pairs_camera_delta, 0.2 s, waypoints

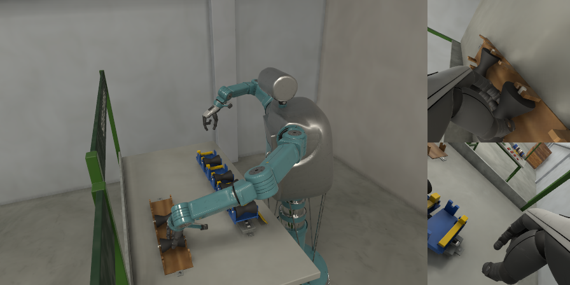R -20 -85 1769, 5 91 41, -97 14 -19, 15, tips 15 26 124, 15 68 126, 6 43 74. L -157 379 1142, -19 92 33, 31 38 -87, 25, tips 15 -27 125, 21 -66 126, 4 -68 126. Base. Camera 849, -5 -91 -42

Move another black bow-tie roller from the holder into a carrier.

R: position x=+0 y=+0 z=+0 grip=+1 thumb thumb_x=+0 thumb_y=-1 thumb_z=+0 index index_x=+0 index_y=+0 index_z=+0 middle middle_x=+0 middle_y=+0 middle_z=-1 | L: position x=+0 y=+0 z=+0 grip=-16 thumb thumb_x=+1 thumb_y=-12 thumb_z=-4 index index_x=+0 index_y=+7 index_z=-2 middle middle_x=+0 middle_y=+5 middle_z=-2 | base forward=+0 left=+0 turn_left=+0.0
